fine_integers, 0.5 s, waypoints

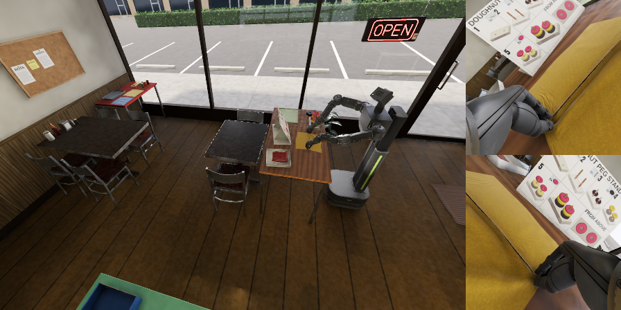R 557 -182 14, 0 1 -100, 99 10 0, 0, tips 11 29 105, 18 41 105, 3 42 106, -10 38 102, -23 40 92. L 570 100 14, 1 -1 -100, -98 18 -1, 0, tips 14 -30 105, 18 -42 105, 3 -42 106, -11 -38 102, -23 -40 92. Base. Camera 851 1844 1401, 24 -71 -67, -96 -26 -6
55705,-18190,1394,-21054,-23304,-117,0,1127,2900,10482,1771,4071,10497,339,4249,10554,-1022,3807,10214,-2325,3979,9157,56977,9955,1432,-20140,24110,-168,0,1363,-2980,10519,1815,-4191,10543,338,-4227,10627,-1059,-3844,10231,-2275,-3994,9184,0,0,0

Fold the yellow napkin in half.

55694,-18304,5603,-21060,-23260,-51,0,1427,4900,9782,1671,3271,10097,425,3651,10261,-1016,3761,10253,-2338,4050,9155,56969,10025,5653,-20150,24112,-107,0,1468,-5090,9719,1615,-3091,10143,338,-3627,10327,-1057,-3860,10228,-2268,-4064,9182,-1,1,0
